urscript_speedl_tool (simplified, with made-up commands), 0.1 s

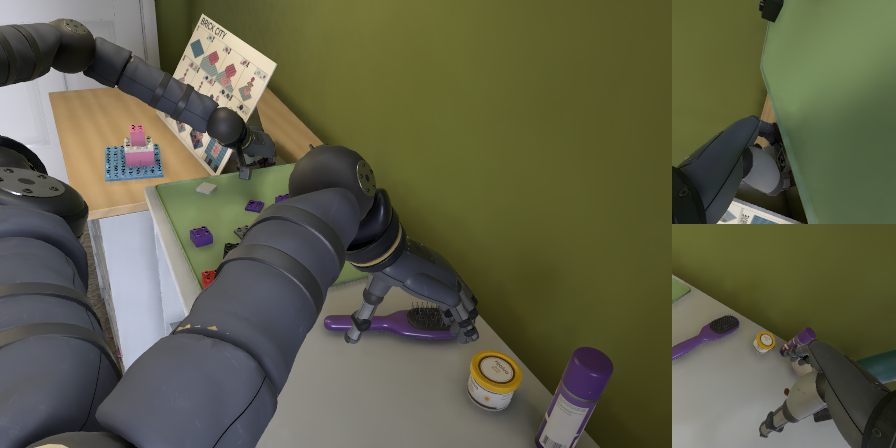R 114 441 465, 0 100 0, 96 0 28, 96, tips 15 -12 123, 21 106 124, 4 106 125, -13 107 122, -28 104 102. L -144 670 1220, -29 81 51, -87 0 -50, 34, tips 15 -23 125, 24 -72 125, 7 -72 125, -10 -40 66, -21 -39 59. Base. Camera 1492, 5 56 83, 100 -9 0

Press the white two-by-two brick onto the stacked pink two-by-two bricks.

right: speedl(in_tool([0.000, 0.000, 0.000, 0.00, 0.00, 0.00]), a=5)
right: rq_move(0)
right: set_thumb([0.000, 0.000, 0.000])
right: set_index([0.000, 0.000, 0.000])
right: set_middle([0.000, 0.000, 0.000])
right: set_ring([0.000, 0.000, 0.000])
right: set_little([0.000, 0.000, 0.000])
left: speedl(in_tool([0.000, 0.000, 0.000, 0.00, 0.00, 0.00]), a=5)
left: rq_move(190)
left: set_thumb([0.000, -0.019, 0.000])
left: set_index([0.000, 0.019, 0.000])
left: set_middle([0.000, 0.020, 0.000])
left: set_ring([0.000, 0.000, 0.000])
left: set_little([0.000, 0.000, 0.000])
set_base([0.000, 0.000, 0.00])
